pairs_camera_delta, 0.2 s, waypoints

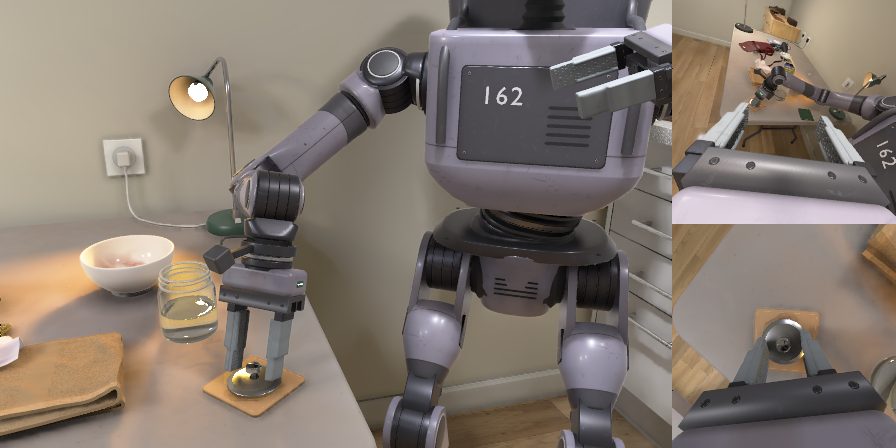R -101 173 741, -12 99 1, -93 -12 36, 46. L 271 -154 679, -94 28 20, 4 -49 87, 94. Camera 441, -1 -94 -34

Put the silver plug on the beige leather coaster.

R: position x=+0 y=+0 z=+0
